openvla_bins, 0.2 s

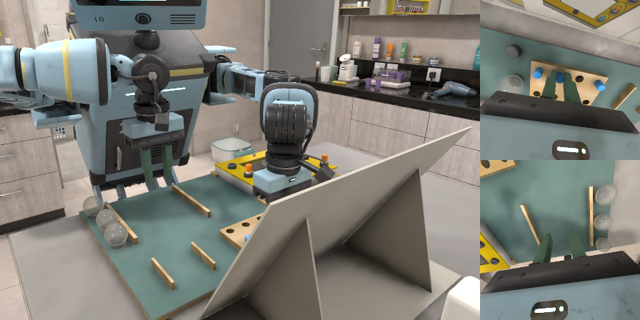R -172 29 750, 0 93 37, -80 22 -56, 32. L 81 128 712, 0 93 37, -79 22 -57, 15. Base. Camera 420, 0 -93 -37

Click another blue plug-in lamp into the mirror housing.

128 128 128 128 128 128 73 129 113 123 128 128 128 15 128 128 128
